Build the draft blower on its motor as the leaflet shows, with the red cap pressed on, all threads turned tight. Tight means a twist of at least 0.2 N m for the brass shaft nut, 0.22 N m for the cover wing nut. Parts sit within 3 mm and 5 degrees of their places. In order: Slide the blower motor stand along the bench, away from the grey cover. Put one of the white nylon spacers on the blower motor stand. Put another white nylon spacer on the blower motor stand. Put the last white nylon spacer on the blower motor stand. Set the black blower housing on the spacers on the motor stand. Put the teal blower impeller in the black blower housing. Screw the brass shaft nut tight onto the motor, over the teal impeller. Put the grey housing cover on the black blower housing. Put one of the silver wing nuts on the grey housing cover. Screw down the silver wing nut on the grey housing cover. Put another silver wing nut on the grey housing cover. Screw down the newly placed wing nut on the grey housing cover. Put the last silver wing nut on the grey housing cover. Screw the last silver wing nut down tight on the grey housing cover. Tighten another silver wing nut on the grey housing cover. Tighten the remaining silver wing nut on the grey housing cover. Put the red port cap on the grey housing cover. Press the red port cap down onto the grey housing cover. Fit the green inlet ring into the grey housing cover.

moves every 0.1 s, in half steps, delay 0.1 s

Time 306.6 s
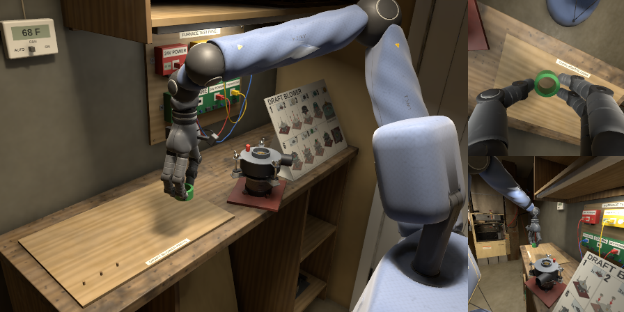C525 R476627476499600500469499405041t500468676i515531678m485532678e586524495

R580456570502454497500e576506525
R579458571502454497500e576502515
R578460573501456498500e577492499
R575464574501460498500e573490491
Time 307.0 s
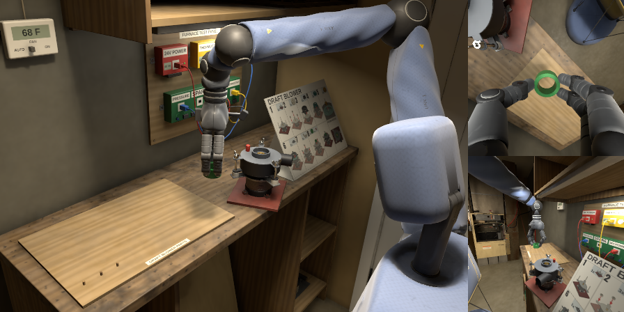C525 R493618492499600499503499400041t500468676i515531678m485532678e605525501

R572470574504462498500e566492491
R568480573504466498500e557494492
R563484570501470498500e551498494
R560490570501472498500e547502497
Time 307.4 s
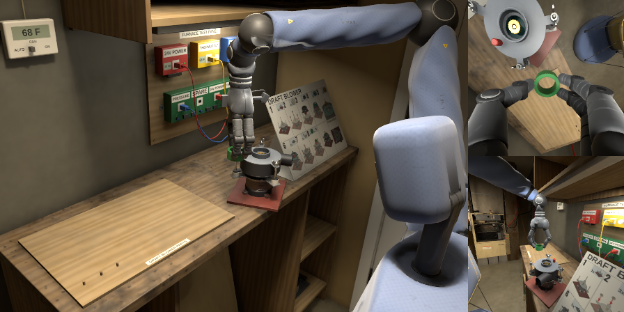C525 R509613508499600499530500405041t500468676i515531678m485532678e621523500

R558496566504476498500e540504499
R557502565504478498500e536506504
R552506562501482498500e534508507
R543510553501486498500e529510508
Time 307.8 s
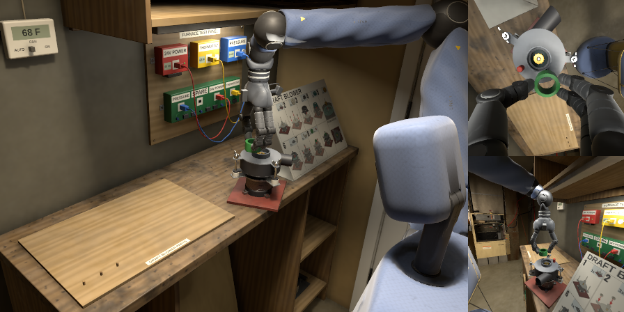C525 R521614523499600500547500412041t500468676i515531678m485532678e631524500

R533510540503490500500e520510507
R518504520e509506504
hold
R500496497501500498500
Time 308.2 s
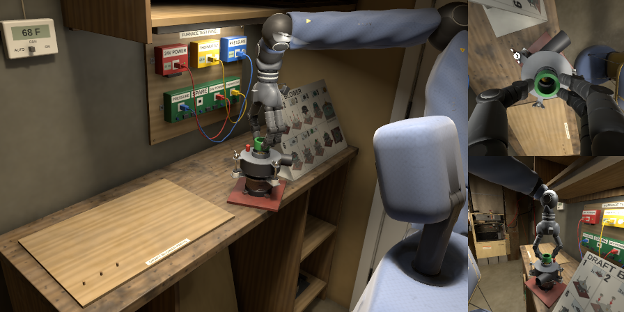C525 R527616530499600500552500414041t500468676i515531678m485532678e636526501

R500496497
hold
hold
hold
R499496494
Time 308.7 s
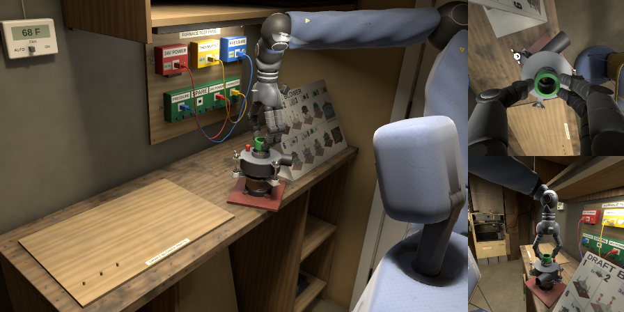C525 R527616530500600500552500414041t500468676i515531678m485532678e636526501

hold
hold
R500496497
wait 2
R500506497
R498514496
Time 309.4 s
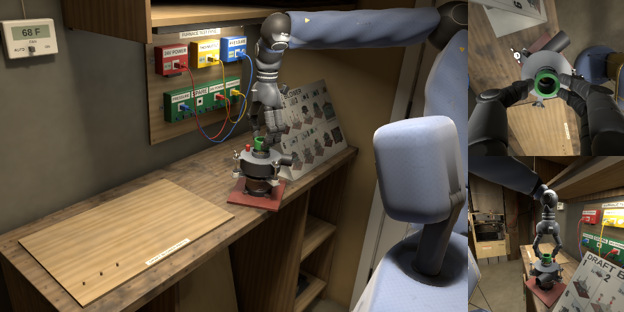C525 R527615530500600500552500414041t500468676i515531678m485532678e636526501

R498516496e503518524
R500514497e503522530
R501516498e504526532
R500518497e502526531
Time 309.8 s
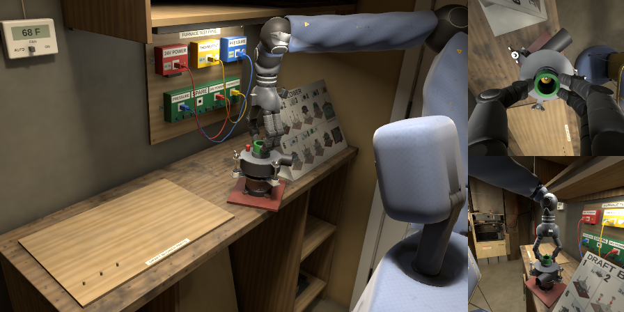C525 R527619530500600500552500414041t500468676i515531678m485531678e636528504

R500514497e501520523
Ri500492498m500494499
hold
hold
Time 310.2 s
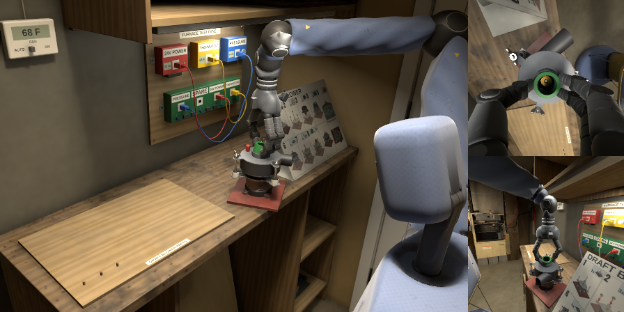C525 R527621530500600500552500415041t500468676i515532678m485531678e636531508

R498490496
R498476496500498500500
R498474496503492500500
R501480496506484499500
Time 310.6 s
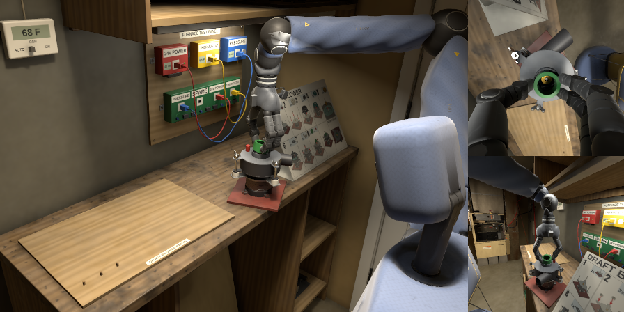C525 R527618530500600500553500415041t500468676i515532678m485531678e636530507

R501490496507470497500
R499496494510460497500e497486483
R499498494510456497500
R500498493511456495500
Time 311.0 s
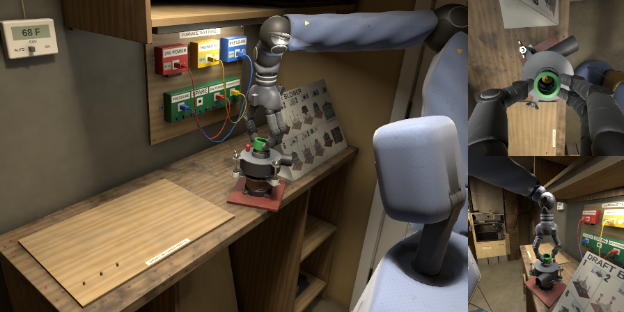C525 R527617530501600506572503430041t500468676i515532678m485531678e635527503

R499500494511456495500
R499500494511456495500e498486482
R499500494510456493500e497492490
R500498493510456493500e496508512
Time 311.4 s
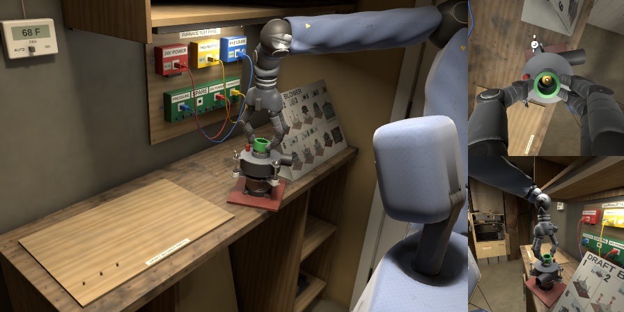C525 R527618530502599514591504458041t500468676i515532678m485531678e635524499

R499502494510456490500
R501500496510456490500
R499498492509460491500
R500498493507468493500
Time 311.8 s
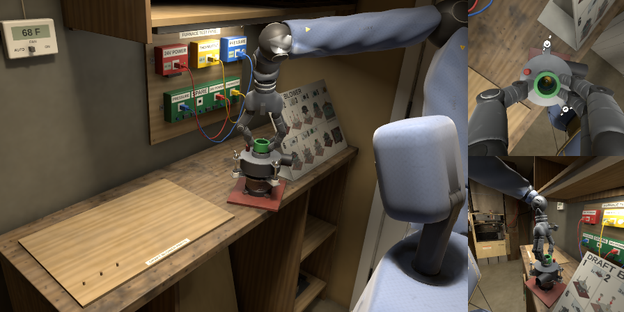C525 R526618529503598521600499490041t500468676i515532678m485531678e633524498

R500498497503482495500
hold
hold
hold
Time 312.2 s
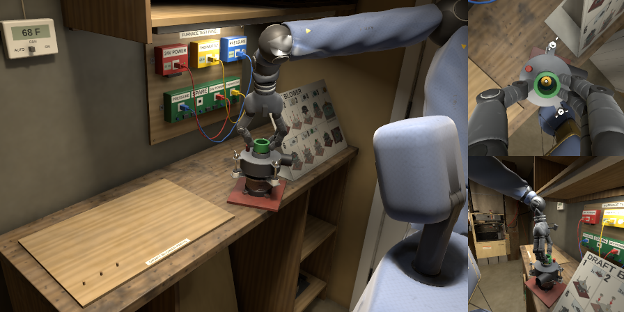C525 R526618529503597524600496502041t500468676i515532678m485531678e633523497

R501498496
R502502494
R501504496t500508498i500491497
R500504497
R500506497
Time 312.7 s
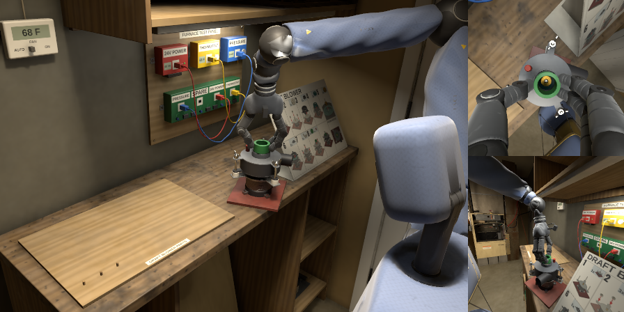C525 R527619529503597524600496502041t500468676i515531678m485531678e633523498

R501506496
hold
hold
hold
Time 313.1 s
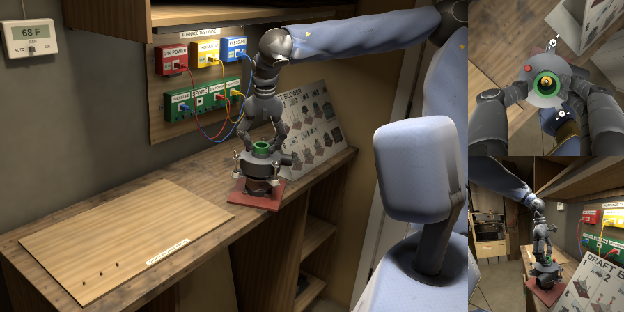C525 R526621529503597524600496502041t500468676i515531677m485531678e633523498

R501498498t500504499i500496499m500497499
Rt500501500i500500501m500500501
Rt500499500i500502500m500502500
Rt500497500i500503500m500503500
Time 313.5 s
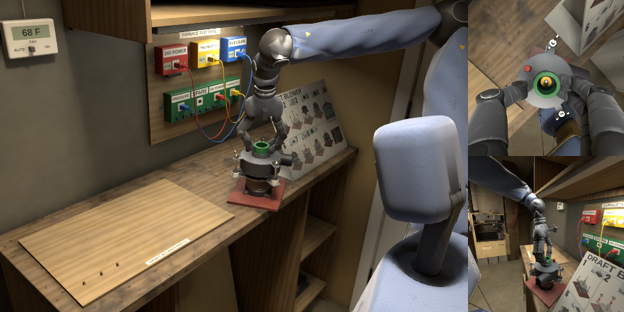C525 R527621529503597524600496502042t500467676i515532678m485531678e633524499

Rt500497500m500503500
Ri500502500m500502500
R500498497t500498500i500501500m500502500
R500494497i500501500
R501484496
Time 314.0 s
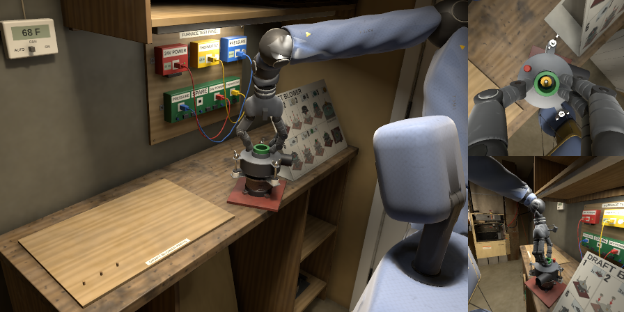C525 R527621529503597524600496502048t500464677i515535678m485535678e633524499

R501476496
R501474496
R500478497
hold
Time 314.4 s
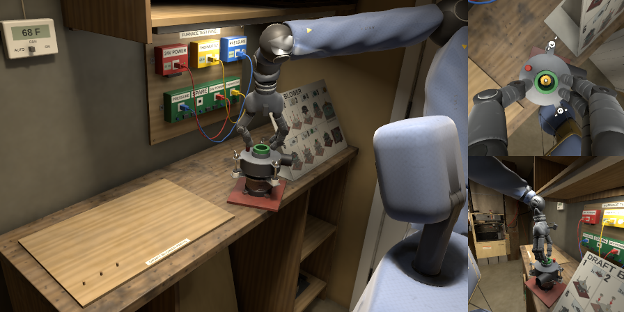C525 R527617529503597524600496502050t500463677i515535678m485536678e633523497

hold
R500498497
hold
R495496494500502500500t500507500i500494500m500493500
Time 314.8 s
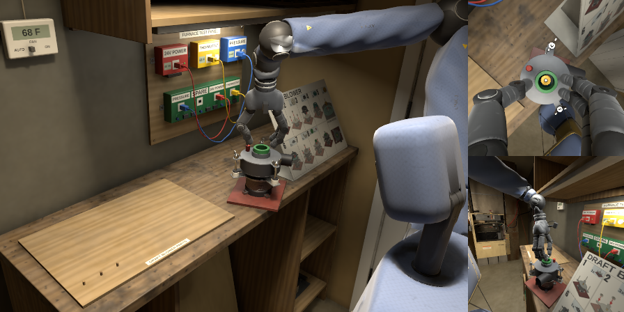C525 R527616529503597524600496502050t500463677i515535678m485536678e633522496

R482494487498510506500t500512500i500489500m500488500
R465492480493522510500t500512500i500489500m500488500
R454490475488536516500t500512500i500489500m500487500
R445492473484548518500t500511500i500489500m500489500e483520530
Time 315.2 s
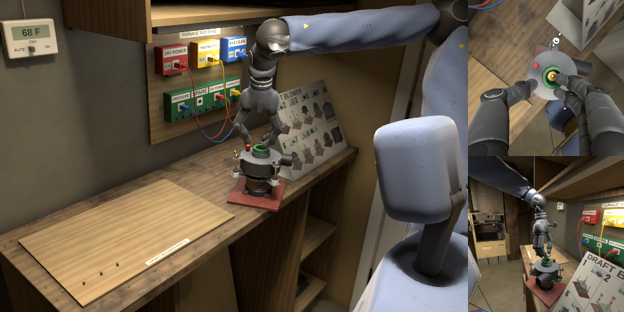C525 R521615526501598520599501490028t500474677i515525678m485525678e631523498

R444502475482552519500t500507498i500495499m500494498e484528540
R447510477483548517500t500501500i500499500m500498500e485532546
R458516483486534512500t500503499i500498499m500497499
R472512487491520509500t500515494i500488496m500488496
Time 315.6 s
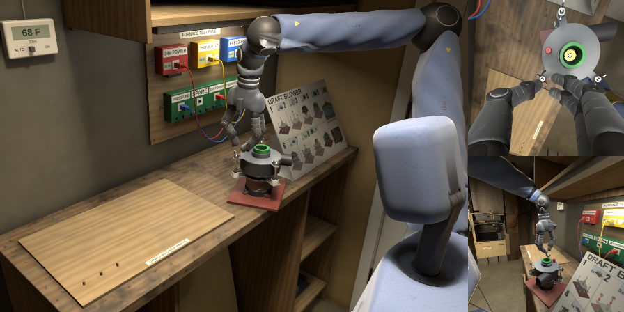C525 R509617521494599509589510455014t500482676i515519677m485517678e627527504

R486504492t500502501i500497501m500498501
Rt500502500i500499500m500498500
R501496496500500500500t500493503i500503502m500505502
Ri500501501
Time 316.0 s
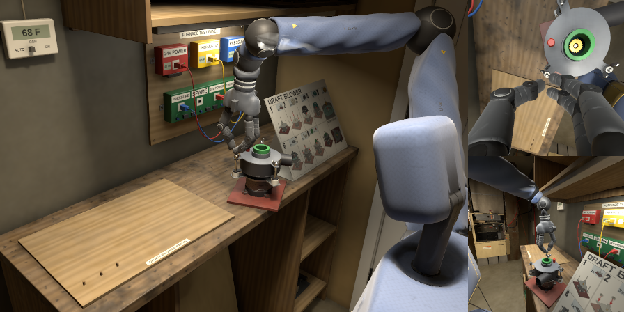C525 R507618520492599507586511450003t500487675i515514677m485512677e625530508

R500502500500498500500t500497501
R502514504500496500500
R505524503500496500500
R504524501
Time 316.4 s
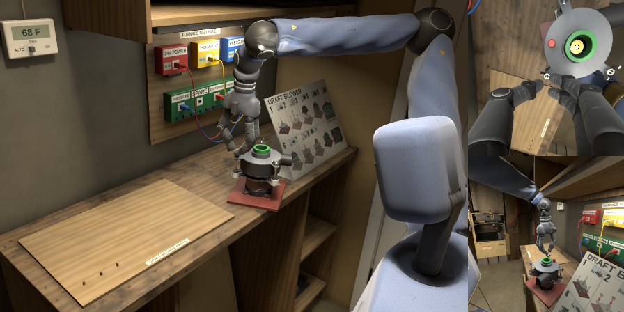C525 R507620521492599507587511451008t500484676i515515678m485515678e625530509

R501518498500510500500
R498508499498536503500e497510510
R496500499497560505500e498512513
R497496500494570505500
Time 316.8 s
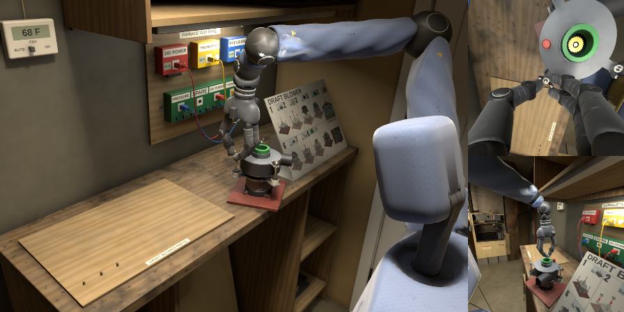C525 R507624521492599507577511437008t500484676i515515678m485515678e625533511

R497496500494570505500e496514517
R499496502494570505500
R500496500495560504500
R501498498497534500500
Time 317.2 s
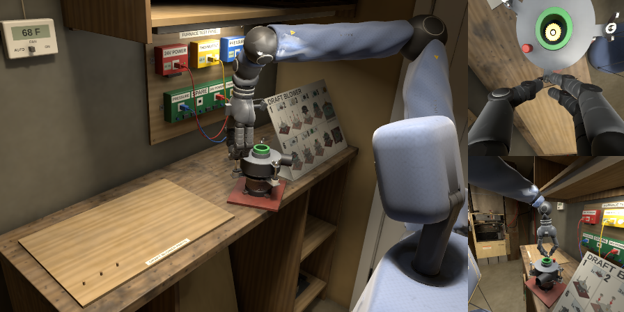C525 R506624522491599507535510407009t500484676i515515678m485515678e625535514

hold
hold
R504498498499512502500t500500501
R503498500498522503500
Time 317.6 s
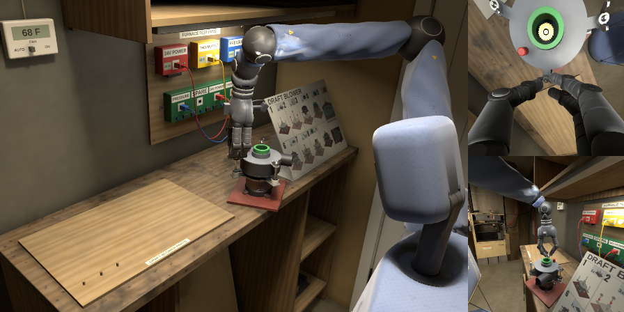C525 R506624522492599507527509404009t500483676i515515678m485515678e624536515

hold
R502498497
R502498497500506500500
hold
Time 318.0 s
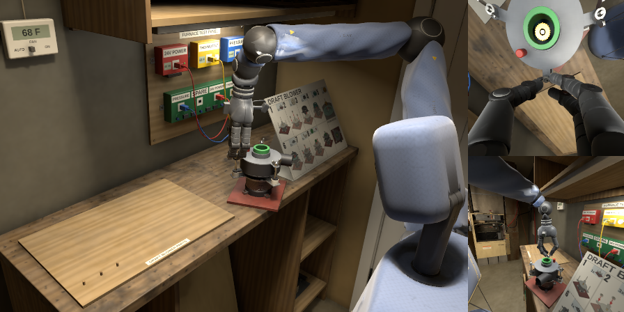C525 R506624522491599507521509403009t500483677i515515678m485515678e624536516

R502498497500504500500e503500500
R503498495500488500500t500500499e504498498
R503498495501470498500
R503496495502464497500
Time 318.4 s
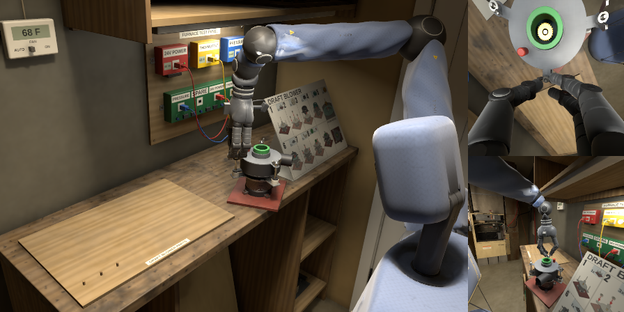C525 R506624522492599507530509405009t500483677i515515678m485515678e624535514

R503492495504468498500
R503474495503480500500i500499500
R504456498500492500500
R507456500500500500500i500499500e506484482
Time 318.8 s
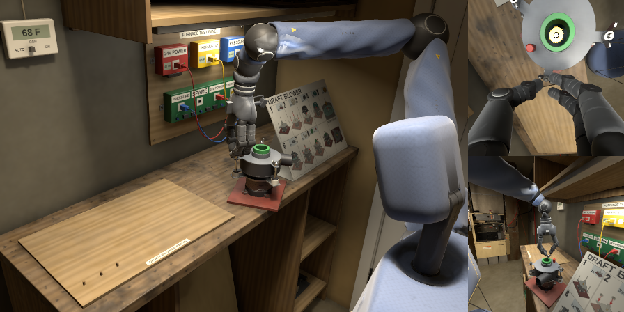C525 R507620522491599507548510413009t500483676i515515678m485515678e625534513

R519466508500506500500i500501500
R543470526500514503500i500501500
R565472544502522504500
R569478554501528506500e566520508
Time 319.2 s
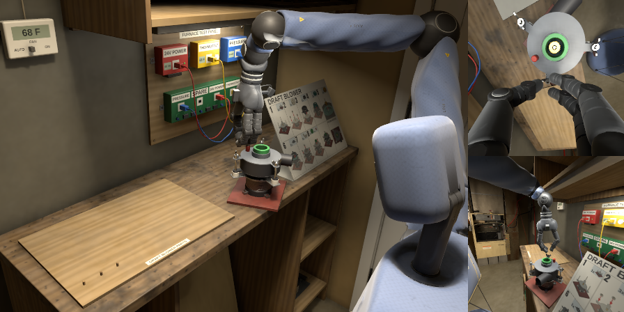C525 R513613526490599508541511410009t500483676i515515678m485515678e630532511

R559488559501530506500e556522511
R543506567499528504500e539528521
R530520571499526504500e527532527
R519526563500522503500
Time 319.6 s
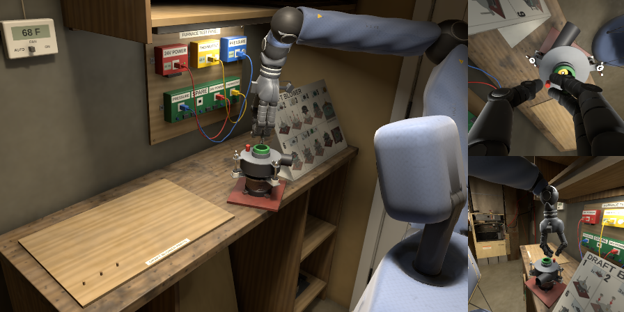C525 R524613540488599509521512403009t500483676i515515678m485515678e642537513

R510522544503514502500
R505512521
R502502504
hold
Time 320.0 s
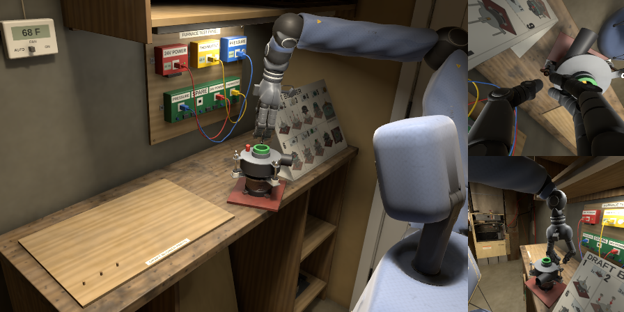C525 R527617549487599511512512402009t500483676i515515678m485515678e645542517

hold
R503510500498500499500
R506522502498498496500
R504526501498498496500
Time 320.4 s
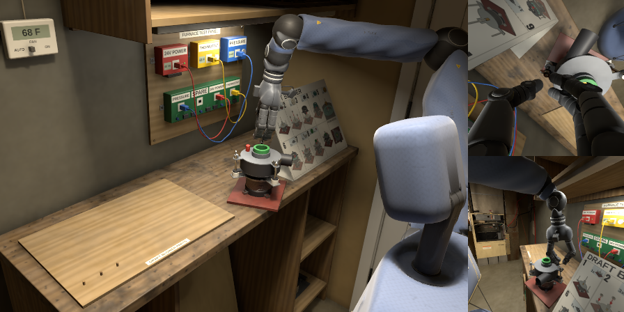C525 R527619549488599510512512401009t500483676i515515678m485515678e645542518

R501520498498504499500
R500510497496528502500e500512510
R500500500494556505500e499510509
R499496502493568507500
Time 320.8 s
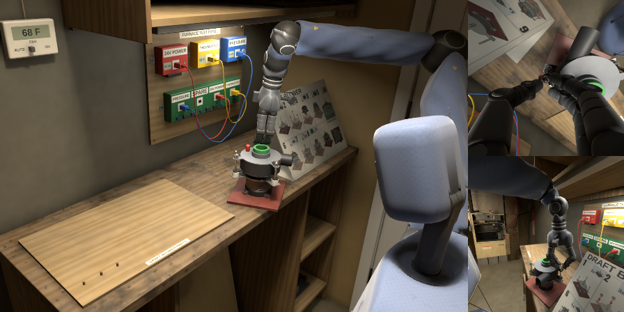C525 R527623550489599509499509400009t500483676i515515678m485515678e644544520

R499498502493570507500
R502500501493570507500e501512513
R504498501494566505500
R503498500495542504500
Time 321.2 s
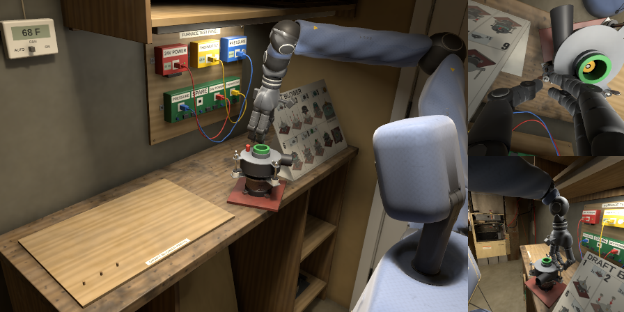C525 R527623551489599510450503414010t500483676i515516678m485515678e644546521

R501500498496516502500t500501501i500499500
hold
R502498497500502500500
R502500497500504500500
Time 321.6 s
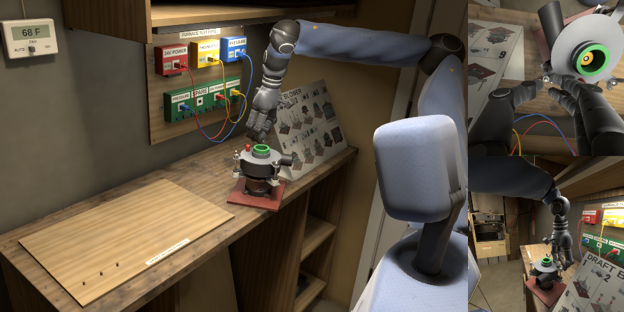C525 R527623551489599509440501420009t500484677i515516679m485515678e644547522

R502500497499514502500i500498499
R502500497498522503500
R502500497498518503500
Ri500498499
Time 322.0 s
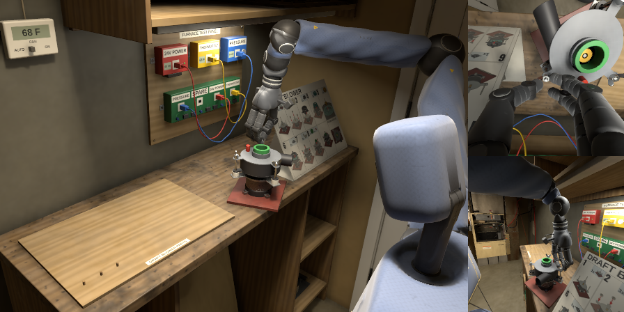C525 R527623551489599510433500425009t500483677i515516678m485515678e644547523

Ri500497499
Rt500501499
R501500496500508500500
R502500494503492500500
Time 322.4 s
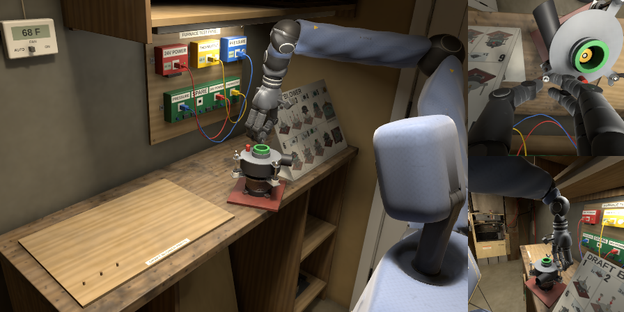C525 R527623551489599509434500425009t500483677i515516678m485515678e644547523

R502498494504474498500e507502497
R503498492506464499500
R500494493506462499500i500497499
R502480494504474501500
